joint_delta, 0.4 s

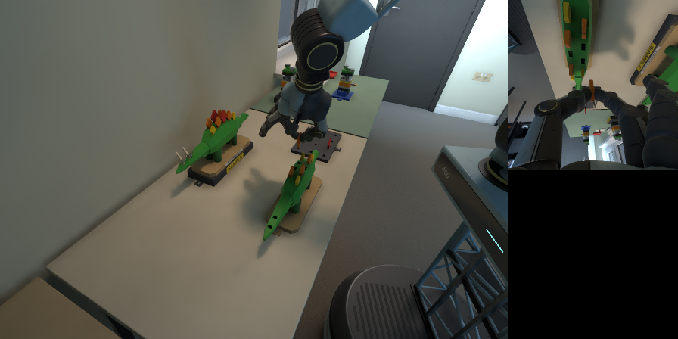R joints -22 15 -28 129 -26 40 34, 532 -133 203, -1 -40 -92, 95 -29 11, 0, tips 0 -14 174, 30 95 176, 0 8 177, -30 98 175. Torso joints 480. Base. Camera 586 510 569, 8 -79 -61, -99 -12 2

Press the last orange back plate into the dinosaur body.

R444547523496437549632500t500535478i500499500m500446454r500500500
